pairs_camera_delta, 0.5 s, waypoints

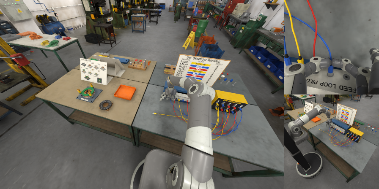R 319 56 1073, 17 68 71, -94 -11 33, 0, tips 0 -14 158, 30 107 170, 0 9 160, -30 107 170. Base. Camera 889, 0 -67 -74

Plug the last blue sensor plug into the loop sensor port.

position x=+1 y=+0 z=+0 grip=+16 thumb thumb_x=+0 thumb_y=-7 thumb_z=+1 index index_x=+0 index_y=+15 index_z=-11 middle middle_x=+0 middle_y=+10 middle_z=+0 ring ring_x=+0 ring_y=+15 ring_z=-10 | base forward=+0 left=+0 turn_left=+0.0
